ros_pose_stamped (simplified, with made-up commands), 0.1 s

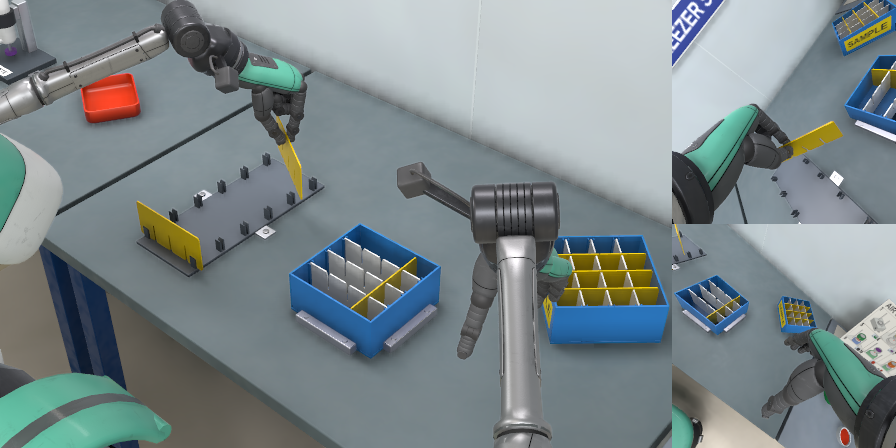R 521 -263 1026, -15 11 -98, 98 18 -13, 96, tips 15 -12 123, 21 106 124, 4 106 125, -13 107 122, -28 104 102. L 694 203 964, 9 -2 -100, -90 43 -9, 0, tips 15 -40 124, 17 -52 126, 6 -45 63, -10 -42 56, -22 -42 51. Base. Camera -129 -658 1739, 57 54 -62, 67 -74 -2
right_pose: {position: {x: 0.5212, y: -0.2628, z: 1.0261}, orientation: {x: -0.640, y: -0.763, z: 0.005, w: 0.094}}
right_gripper: {position: 0.0960}
right_thumb: {thumb_x: 0.0149, thumb_y: -0.0120, thumb_z: 0.1231}
right_index: {index_x: 0.0211, index_y: 0.1057, index_z: 0.1242}
right_middle: {middle_x: 0.0040, middle_y: 0.1063, middle_z: 0.1253}
right_ring: {ring_x: -0.0125, ring_y: 0.1067, ring_z: 0.1216}
right_little: {little_x: -0.0281, little_y: 0.1044, little_z: 0.1022}
left_pose: {position: {x: 0.6935, y: 0.2027, z: 0.9639}, orientation: {x: -0.531, y: 0.846, z: -0.030, w: 0.033}}
left_gripper: {position: 0.0000}
left_thumb: {thumb_x: 0.0150, thumb_y: -0.0395, thumb_z: 0.1241}
left_index: {index_x: 0.0168, index_y: -0.0516, index_z: 0.1255}
left_middle: {middle_x: 0.0061, middle_y: -0.0449, middle_z: 0.0627}
left_ring: {ring_x: -0.0097, ring_y: -0.0422, ring_z: 0.0560}
left_little: {little_x: -0.0219, little_y: -0.0417, little_z: 0.0507}
base: {forward: 0.0000, left: 0.0000, turn_left: 0.000}

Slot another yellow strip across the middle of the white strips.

right_pose: {position: {x: 0.5213, y: -0.2629, z: 1.0260}, orientation: {x: -0.640, y: -0.763, z: 0.005, w: 0.094}}
left_pose: {position: {x: 0.6853, y: 0.1696, z: 0.9634}, orientation: {x: -0.463, y: 0.885, z: -0.028, w: 0.032}}
left_thumb: {thumb_x: 0.0161, thumb_y: -0.0482, thumb_z: 0.1212}
left_index: {index_x: 0.0183, index_y: -0.0423, index_z: 0.1221}
left_middle: {middle_x: 0.0061, middle_y: -0.0449, middle_z: 0.0626}
left_ring: {ring_x: -0.0106, ring_y: -0.0421, ring_z: 0.0557}
left_little: {little_x: -0.0215, little_y: -0.0417, little_z: 0.0506}
